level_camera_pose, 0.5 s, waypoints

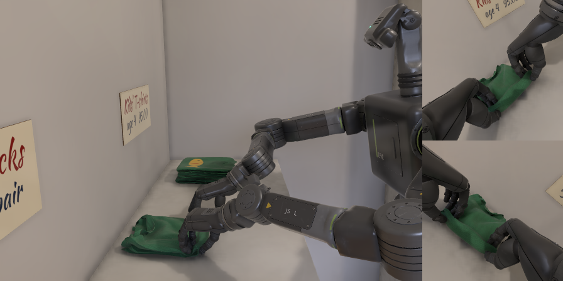R -34 439 993, -27 96 -5, -96 -27 -1, 13, tips 15 30 125, 21 57 126, 4 58 126, -13 52 122, -28 57 109. L -46 439 869, -28 92 26, 84 37 -40, 12, tips 16 -30 125, 21 -57 126, 4 -57 126, -12 -53 122, -28 -57 109. Base. Camera 459, -1 21 98, 100 3 0
R492610498473596495404473499013t500500500i500500500m500500500r500500500l500500500 L488610467472592526584537460012t500500500i500500500m500500500r500500500l500500500 B500500500

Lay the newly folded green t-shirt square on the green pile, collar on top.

R491610498467594496405467499000t500502499i500494499m500490499r500495499l500492500 L488610467468591526583541461000t499499499i500506499m500510499r500506499l501508500
